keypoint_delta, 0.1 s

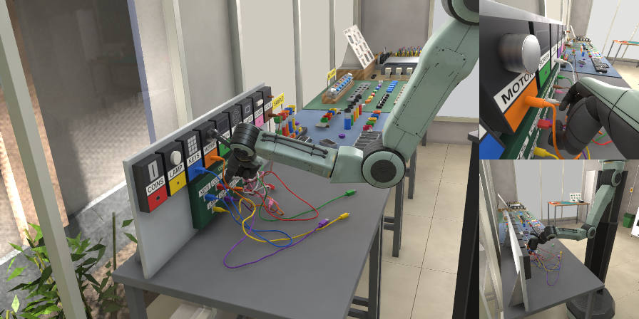R -68 559 1266, -45 85 27, 52 0 85, 13, tips 23 34 129, 23 79 131, 8 53 90, -13 49 80. Base. Camera 1550, -3 36 93, 100 8 0

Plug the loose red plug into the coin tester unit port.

R521477502509505499504505491t500500500i500500500m500500500r500500501 B500500500
